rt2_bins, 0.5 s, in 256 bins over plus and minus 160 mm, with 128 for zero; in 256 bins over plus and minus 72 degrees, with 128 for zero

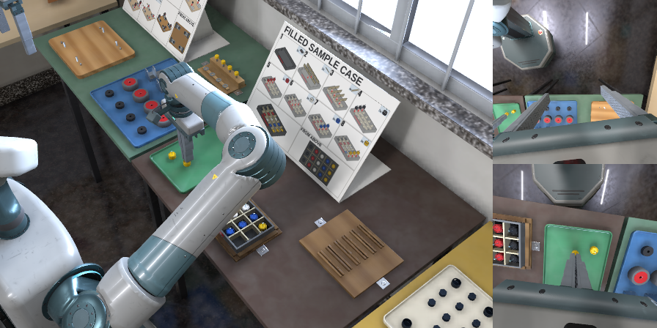R 526 53 36, 0 0 -100, 14 99 0, 2. L 352 505 276, 0 0 -100, 0 100 0, 128. Base. Camera -54 -776 1093, 47 49 -74, 71 -70 -1

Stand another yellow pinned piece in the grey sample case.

0 121 84 158 128 128 128 255 128 128 128 128 128 128 0 128 128 128
